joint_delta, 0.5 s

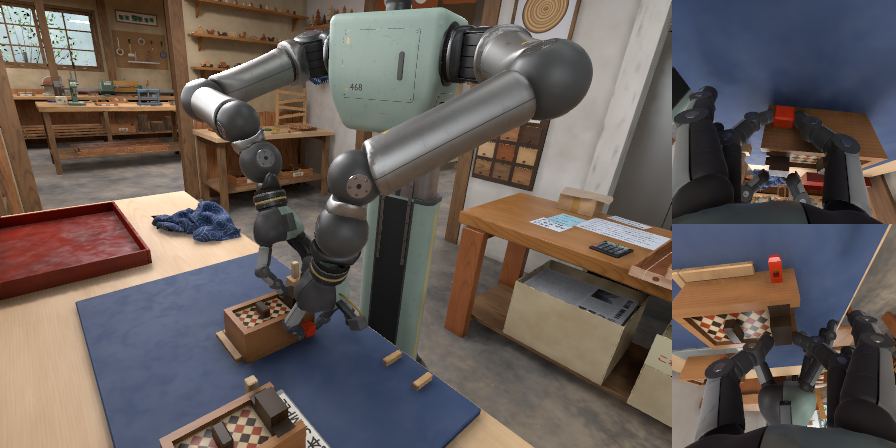R joints 68 20 -84 92 -63 -16 -11, 518 64 102, 9 40 -91, -96 29 3, 21, tips 0 -21 144, 23 77 145, 0 17 146, -23 78 145. L joints 83 31 -113 81 -52 16 -54, 536 121 46, -13 -33 -93, 96 -29 -3, 17, tips 0 18 144, 23 -80 145, 0 -16 146, -23 -82 144. Torso joints 810. Base. Camera 967 451 460, -78 -51 -37, -56 82 5

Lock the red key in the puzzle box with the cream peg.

R460637511714489453562506t500498500i500519489m500504500r500518490 L499499499499501500499485t500474487i500500500m500540475r500500500 B500500500
